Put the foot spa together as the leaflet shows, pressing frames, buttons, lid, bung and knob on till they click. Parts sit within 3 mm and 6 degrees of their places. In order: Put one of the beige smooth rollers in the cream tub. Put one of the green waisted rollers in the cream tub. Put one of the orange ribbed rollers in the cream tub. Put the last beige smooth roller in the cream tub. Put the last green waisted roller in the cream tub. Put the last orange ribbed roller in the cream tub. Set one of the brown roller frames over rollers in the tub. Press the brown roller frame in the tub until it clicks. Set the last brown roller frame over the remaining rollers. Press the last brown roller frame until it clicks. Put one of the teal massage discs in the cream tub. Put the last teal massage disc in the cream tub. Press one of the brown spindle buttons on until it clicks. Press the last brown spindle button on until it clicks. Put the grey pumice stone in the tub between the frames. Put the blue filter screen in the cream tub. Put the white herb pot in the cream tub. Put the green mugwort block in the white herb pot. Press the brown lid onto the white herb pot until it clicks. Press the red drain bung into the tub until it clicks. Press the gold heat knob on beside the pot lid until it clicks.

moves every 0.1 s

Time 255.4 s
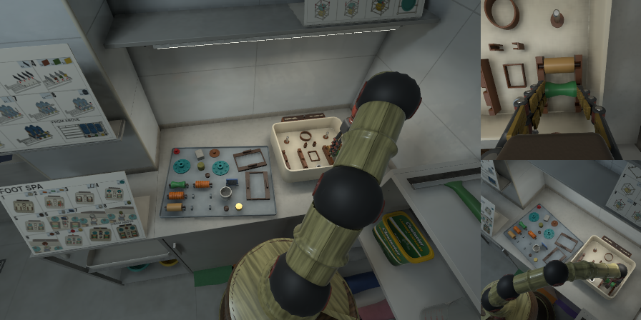C554 R619706416499600500599501515059e576574343

R498498498
hold
hold
hold
R500503498
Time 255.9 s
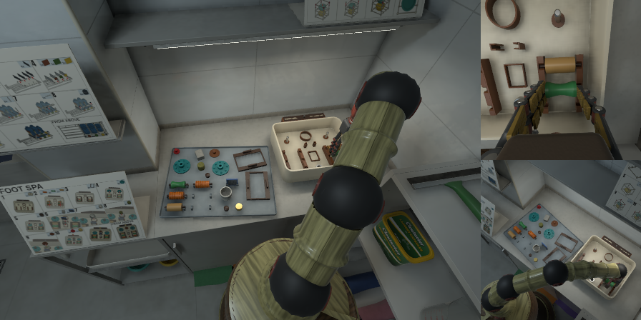C554 R619706416499600500599501515059e576574343

R500508497
R500511497
R500509498
R500505499
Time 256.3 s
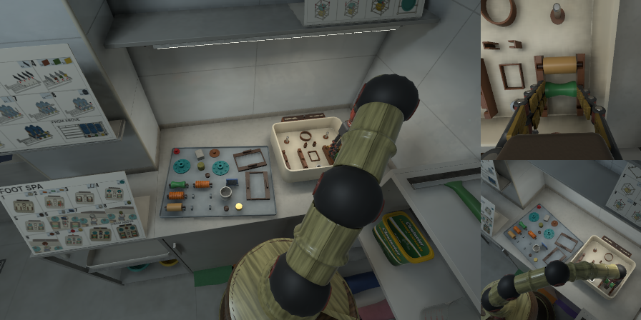C554 R619710416499600500599501515059e577576344

R499501498
hold
hold
R500498498500500500510
R500498498500500500509
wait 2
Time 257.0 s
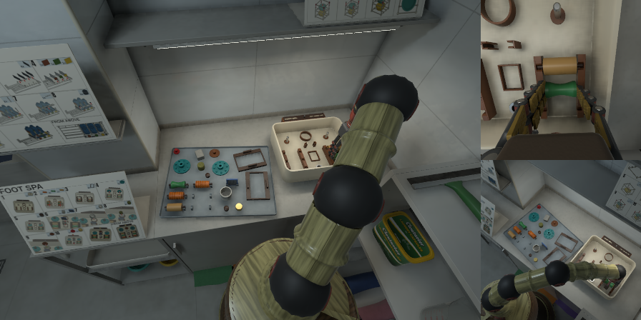C554 R619711416499600500599501515059e577577344

hold
hold
hold
hold
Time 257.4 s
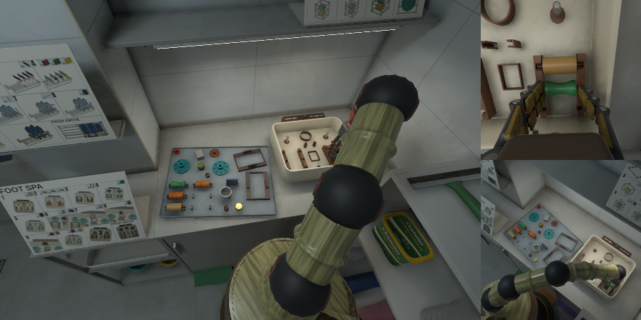C554 R619711416499600500599501515068e577577344

R499497499
R499488499
R498477498
R492463497
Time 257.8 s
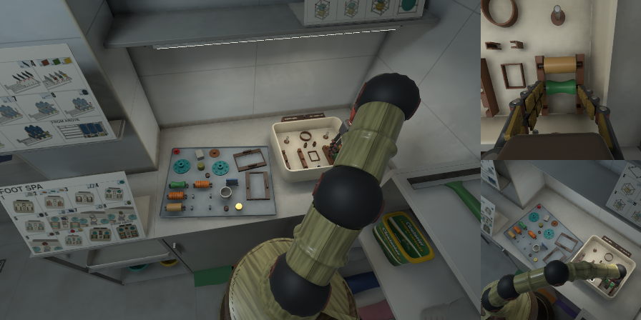C554 R619707416499600500599501515068e576574342

R483458494500500500504
R469461492500501500500
R456473489
R447487488499501500500
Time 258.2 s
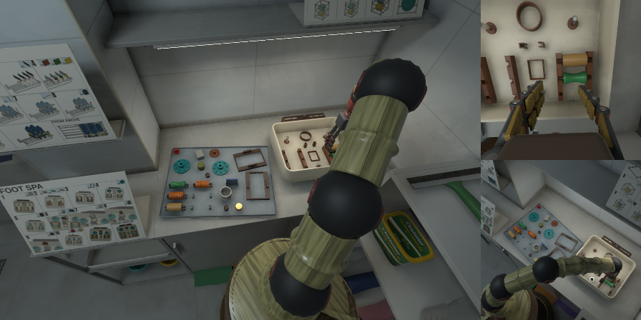C554 R607693413500600500599500514068e568563336

R445497487499501500500
R445502486
R445502487500502501500
R445501486
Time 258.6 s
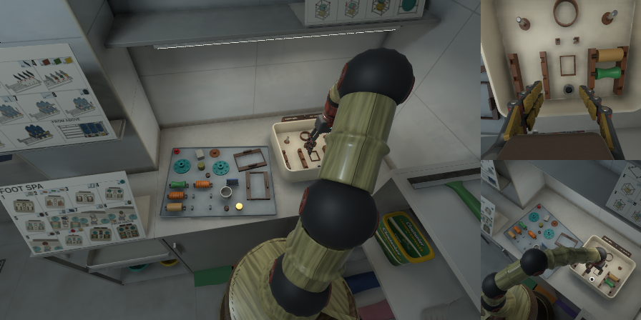C554 R585693408501600500599499512072e557557332

R445501486
R445501486500501501500
R444502486
R444502487500501501500
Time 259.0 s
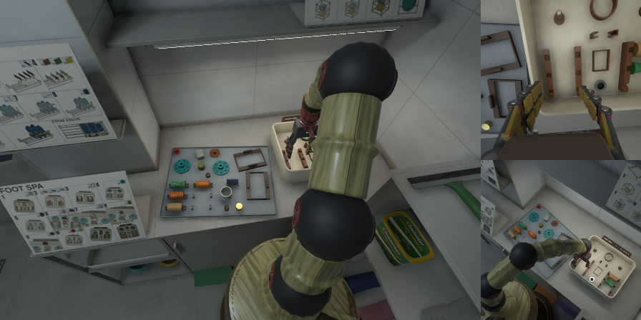C554 R563694403501600500599499511072e546553328

R444502487500501501500
R445501487500502501500
R445501486
R445501486
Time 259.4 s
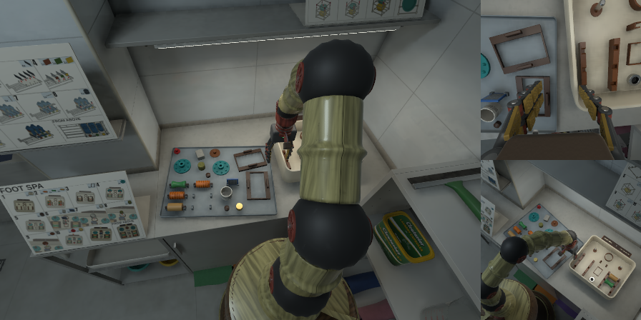C554 R540696398501600500600499509072e537550325

R444502486499501501500
R444502486
R444502487500501501500
R445501488500501502500
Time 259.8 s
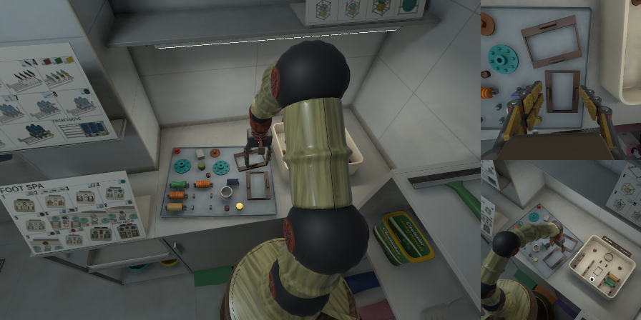C554 R518697393501600499600499507072e527550323

R444501487500502502500
R444501487
R444502487500501501500
R445502487500501501500
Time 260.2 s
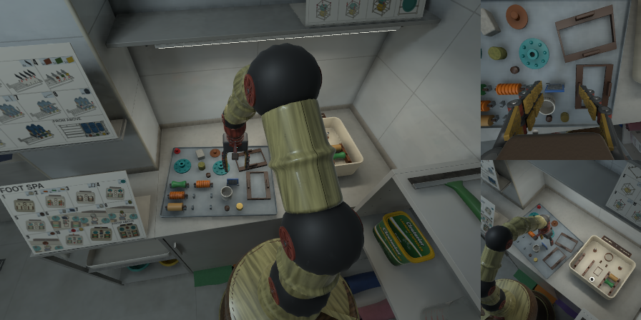C554 R495698388501600499600499505072e517550322

R445502487
R445502488500501502500
R446504488
R451512489500501501500
